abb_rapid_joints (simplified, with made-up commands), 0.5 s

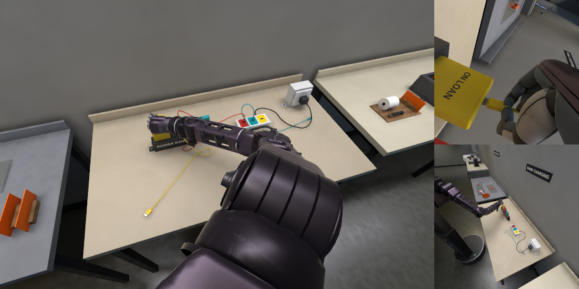R joints 5 48 -14 75 -32 5 6, 548 -433 150, 77 -54 -35, 59 81 5, 0, tips 13 36 90, 16 42 91, 6 37 60, -9 33 53, -18 33 48. Torso joints 805. Base. Head -61 53. Camera 84 -67 718, 29 -53 -80, -88 -48 0
MoveAbsJ [4.8,48.2,-13.9,75.0,-32.2,5.5,6.1], v10, fine, tool0;
g_MoveTo 0.0;
Set_thumb [12.6,35.8,89.9];
Set_index [16.2,42.0,91.0];
Set_middle [5.5,36.8,59.8];
Set_ring [-8.6,33.4,52.9];
Set_little [-18.1,33.4,47.7];
Set_torso [804.7];
Set_base [0.0,0.0,0.0];
Set_head [-61.3,52.7];

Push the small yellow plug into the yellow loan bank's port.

MoveAbsJ [5.2,46.7,-13.0,72.6,-32.8,7.3,5.1], v20, fine, tool0;
Set_thumb [17.3,50.5,80.0];
Set_index [19.5,27.5,80.2];
Set_middle [5.6,36.9,53.9];
Set_ring [-8.4,33.3,48.9];
Set_little [-17.3,33.9,44.7];
Set_head [-61.2,52.8];
